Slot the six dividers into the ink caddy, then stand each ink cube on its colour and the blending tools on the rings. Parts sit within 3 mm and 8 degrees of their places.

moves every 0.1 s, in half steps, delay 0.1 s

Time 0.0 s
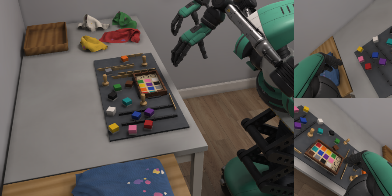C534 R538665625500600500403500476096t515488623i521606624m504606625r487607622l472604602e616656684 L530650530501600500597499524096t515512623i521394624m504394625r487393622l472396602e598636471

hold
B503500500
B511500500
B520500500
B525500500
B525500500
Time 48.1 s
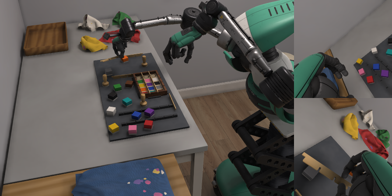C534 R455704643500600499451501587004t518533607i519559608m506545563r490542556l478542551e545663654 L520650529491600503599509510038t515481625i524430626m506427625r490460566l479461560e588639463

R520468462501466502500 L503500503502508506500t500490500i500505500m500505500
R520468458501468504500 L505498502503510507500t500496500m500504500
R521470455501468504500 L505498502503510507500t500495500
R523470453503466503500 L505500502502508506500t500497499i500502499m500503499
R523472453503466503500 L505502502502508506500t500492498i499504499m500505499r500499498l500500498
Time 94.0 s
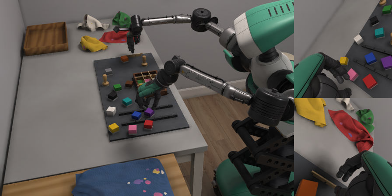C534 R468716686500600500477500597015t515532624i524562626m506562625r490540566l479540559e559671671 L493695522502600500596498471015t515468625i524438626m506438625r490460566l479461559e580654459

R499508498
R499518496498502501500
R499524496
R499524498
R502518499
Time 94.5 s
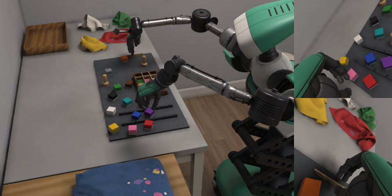C534 R468719685500600499478501597015t515532624i524562626m506562625r490540566l479540559e559671671 L493695522502600500596498471015t515468625i524438626m506438625r490460566l479461559e580654459

R502512499
R500504500
hold
hold
Rt500502500i500497500m500497500
Rt500504500i500495500m500495500
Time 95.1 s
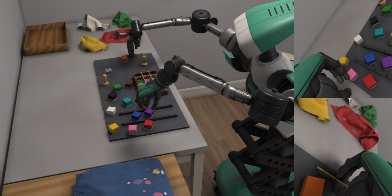C534 R468722685500600499478501597015t515532624i524562626m506562625r490540566l479540559e559672671 L493695522502600500596498471015t515468625i524438626m506438625r490460566l479461559e580653459

Rt500504500i500494500m500495500
Rt500504500i500494500m500495500
Rt500504500i500494500m500495500
Rt500504500i500495500m500494500
Rt500504500
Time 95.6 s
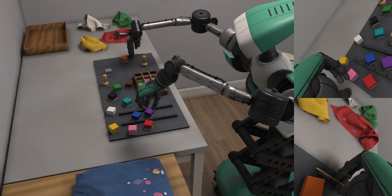C534 R468722685500600499478501597002t515537624i524554626m506555626r490540566l479540559e559672671 L493695522502600500596498471015t515468625i524438626m506438625r490460566l479461559e580654459

Rt501507498i499496498m500497498
Rt502514495i498493497m499494496r500500497l500500498
Rt502520491i497490495m499492494
Rm499491495r500500497l501500497
R502496499t502519492i497489496m499490495r500500497
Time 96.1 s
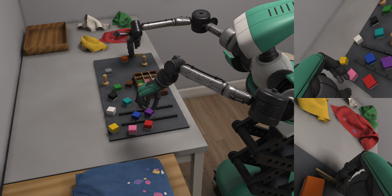C534 R468722685500600499478501597000t515539624i524552626m506553625r490540564l479540558e559672671 L493695522502600500596498471015t515468625i524438626m506438625r490460566l479461559e580654459

R502478499r500500497l501501498
R501456497r500500497l500500498
R505434485
R510422470r500501497l500500498
R518430446e502472495
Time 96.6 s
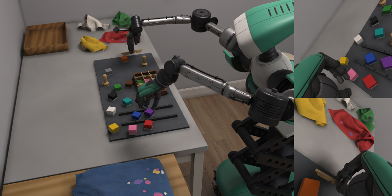C534 R468714684499600499478501597000t515539624i524551626m506552625r490540560l479540554e559671671 L493695522502600500596498471015t515468625i524438626m506438625r490460566l479461559e580654459

R524446424500502500500
R529468409r500501498l500501498
R532488404500502500500
R530498400
R530502400499502498500r499501499l500501499e485486484
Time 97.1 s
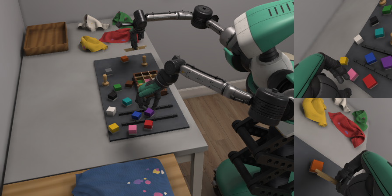C534 R474702667499600499478500598000t515539624i524551626m506552625r490541557l479541552e560666670 L493695522502600500596498471015t515468625i524438626m506438625r490460566l479461559e580653459

R532502400499502498500e481482479
R532500400500504500500e480480476
R531500398
R531502398
R532504400499502498500e473478463
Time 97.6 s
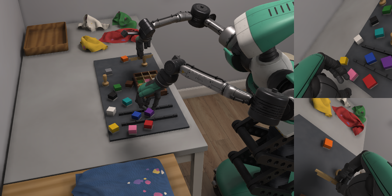C534 R483702638498600500480499598000t515539624i524551626m506552625r490542556l478542551e555662665 L493695522502600500596498471015t515468625i524438626m506438625r490460566l479461559e580653459

R531508402e473474459
R526528417498502501500e474482461
R520550436
R512556463
R505546485
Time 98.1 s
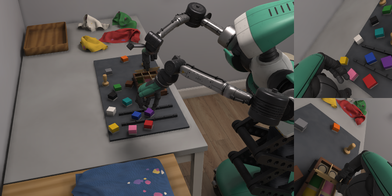C534 R490708615498600500482499598000t515539624i524551626m506552625r490542556l478542551e548658656 L493695521502600500596498471015t515468625i524438626m506438625r490460566l479461559e580653459

R501526497
hold
hold
hold
R500500500
R500500500502500499500
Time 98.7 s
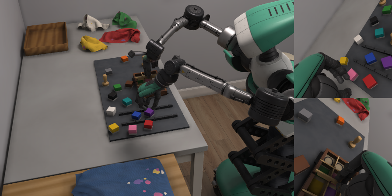C534 R491714613499600500482500598000t515539624i524551626m506552625r490542556l478542551e547660655 L493695522502600500596498471015t515468625i524438626m506438625r490460566l479461559e580653459

R501500497510502503500
R500500496515502505500
R500502496513502499500e493486481
R499502498506500493500
R500504500502500493500e498488488
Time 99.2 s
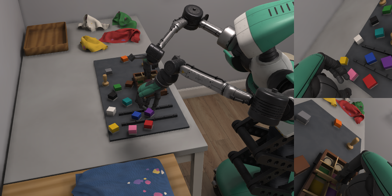C534 R491715612499600508483492598000t515539624i524551626m506552625r490542556l478542551e545659652 L493695522502600500596498471015t515468625i524438626m506438625r490460566l479461559e580653459

R501510502e500492494
R501510502i497489495r500501500e501494497
R500508500
hold
R498504501
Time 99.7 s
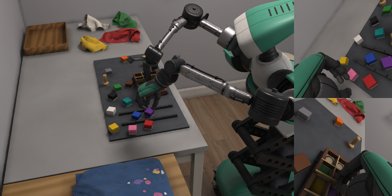C534 R491717613501600508483492598000t515539624i524551625m506552625r490543556l478542551e545657650 L493695522502600500596498471015t515468625i524438626m506438625r490460566l479461559e580653459

R497504499
R500504500501500502500
R502504499500500504500
R503506501498500507500
R503508501
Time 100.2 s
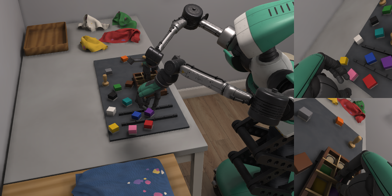C534 R490718613499600508483492598000t515539624i524551625m506552625r490543556l478542551e544658650 L493695522502600500596498471015t515468625i524438626m506438625r490460566l479461559e580653459

R503510501499500503500
hold
hold
hold
hold
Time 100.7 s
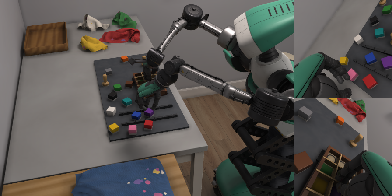C534 R491720613497600507483492598000t515539624i524551625m506552625r490543556l478542551e545658651 L493695522502600500596498471015t515468625i524438626m506438625r490460566l479461559e580653459

hold
Rt502515495i497491497m500493497
R500498500t501505499i499497499m500498499
Rt500499500i500501500m500501500
Ri500502500
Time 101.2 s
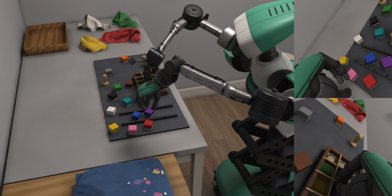C534 R491720613497600507483492598000t515538624i524551626m506553626r490543556l478542551e545658651 L493695522502600500596498471015t515468625i524438626m506438625r490460566l479461559e580653459

R502498499t500499500i500502500m500502500
Rt500498500i500502500m500502500
Rt500494500i500507500m500507500r500499501l500499501
Rt500494500i500509500r500499502
Rt500497500i499507500m500505500r500498506l501498505
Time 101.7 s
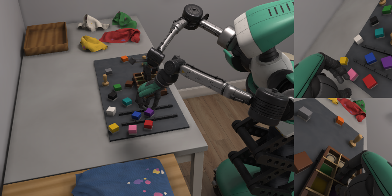C534 R491720613497600507483492598009t515533624i524557626m506558626r490542556l478541551e545658651 L493695522502600500596498471015t515468625i524438626m506438625r490460566l479461559e580653459

Rr500499504l501499503
R499484503l501499506 L495498493500494500500
R497464508500498500500r500498503 L487498483500488500500
R486458529500494500500t500494500i500505500m500506500r500498503l500499504 L478498472500480500500
R471468558497490499500t500489500i500511500m500512500r500499503l500500502 L471500464500472500500
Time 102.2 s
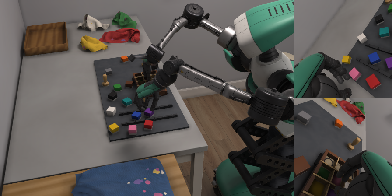C534 R490715614497600507482492598015t515532624i524562626m506562626r490540563l479539558e546657652 L491695519502600500597498477015t515468625i524438626m506438625r490460566l479461559e580653459

R458482580497488497500t500488500i500512500m500513500e529506542 L465500460498466501500e495490515
R454494591497486497500r500501502e531510542 L464498458498464501500e492486518
R452498593497484499500 L463496454498464501500e490490519
R452500593497484499500e523532538 L463498454498466501500e486496520
R451500594497484499500e519536533 L470500460500470500500e486498518
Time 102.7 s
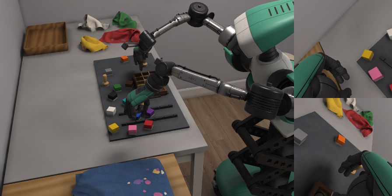C534 R480712633498600504471496596041t515519624i524575626m506576626r490540565l478539560e553660662 L482695509502600500600498505015t515468625i524438626m506438625r490460566l479461559e578651463

R449502597497484499500e516528526 L475500469500476500500
R449498597497484499500e514522520 L484496480498484501500
R452498593497484499500e508524514
R454500591497486499500
R454500586498486501500
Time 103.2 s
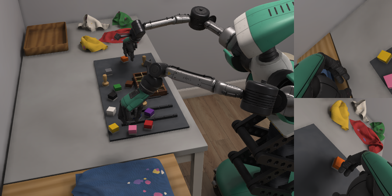C534 R465712660500600500456500590042t515519624i524575626m506576626r490540566l478539560e556667668 L477695502502600500597498523015t515468625i524438626m506438625r490460566l479461559e575651467

R464504568498488501500
R477512545498492501500
R487512522
R495506508
hold
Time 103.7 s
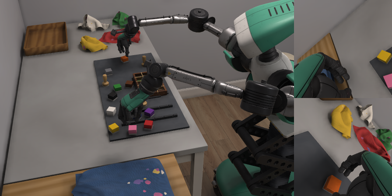C534 R458714674501600499450502587042t515519624i524575626m506576626r490540566l478539560e555669668 L477695503502600500597498523015t515468625i524438626m506438625r490460566l479461559e575651467

hold
R500508500501500502500
R500516500
R500522500 L500500500
R499522498t500504500i500496500m500496500
R499516498t500506500i500493500m500494500
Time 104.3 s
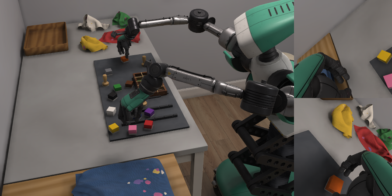C534 R458717674499600499450501587042t515519624i524575626m506576626r490540566l478539560e555670668 L477695502502600500597498523015t515468625i524438626m506438625r490460566l479461559e575651467

R500508500m500494500
R500504500t500504500i500493499m500494499
Rt500499500i500493500m500494500
Rt501500500i500498500m500499500
R502500499t501506499i500498499m500499499
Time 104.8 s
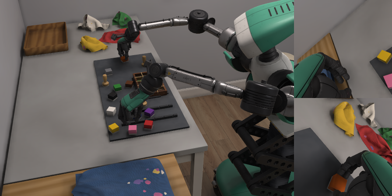C534 R458719674499600499450500587029t515523625i524567626m506568626r490540566l478539560e555671668 L477695502502600500597498523015t515468625i524438626m506438625r490460566l479461559e575651467

R502496499t501513497i499497498m500498498r500500497l500500497
R502478499500498500500t501515497i499494498m500495498l501500497
R503458492500496500500t501513497r500500497e506486500
R510452470500486500500i499492498m499494498r500500497l501501498e510482505
R518456448500476500500l501500498
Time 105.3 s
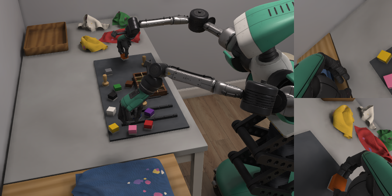C534 R458714672500600499448501585027t515525624i524568625m507568625r490540563l479539557e556670668 L477695503502600500597498523015t515468625i524438626m506438625r490460566l479461559e575651467

R525474432500468500500r500500497l500500498
R527490425500464500500r500500497l500500498
R528500423500462500500
R527500421500462500500r500501498l500501498
R527500421500462500500
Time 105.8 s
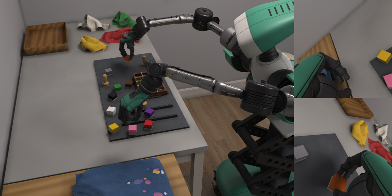C534 R464709656499600500427499568027t515525624i524567625m506568625r490540559l479540554e561670673 L477696502502600500597498523015t515468625i524438626m506438625r490460566l479461559e575651467

R527498421499462498500e514500508
R528500423499462498500r500501499l500501498e511498506
R527498421498462501500e508500505
R527500421498462501500
R527498421498462501500r499501499
